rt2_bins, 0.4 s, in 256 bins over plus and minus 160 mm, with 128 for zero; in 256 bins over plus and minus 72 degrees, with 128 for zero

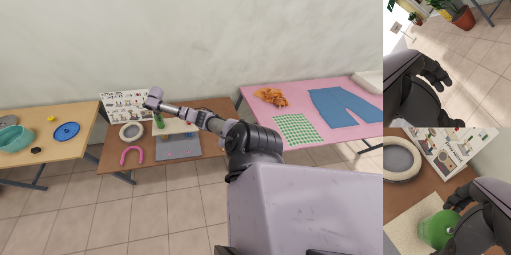R 466 -613 990, -15 32 -93, 53 -77 -35, 70, tips 15 4 124, 24 89 126, 5 89 125, -11 40 66, -27 38 59. L 469 390 978, 15 19 -97, -99 4 -15, 54, tips 16 -12 124, 24 -81 126, 5 -81 125, -11 -40 66, -27 -37 59. Base. Head -84 56. Camera 168 -71 1701, 6 -56 -83, -99 -11 0

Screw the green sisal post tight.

0 129 130 128 128 128 217 70 128 128 128 128 128 128 128 128 128 128 128 128 128 128 128 128 128 128 128 128 128 111 128 128 128 128 128 128 128 128 128 128 128 128 128 128 128 128 128 128 128 128
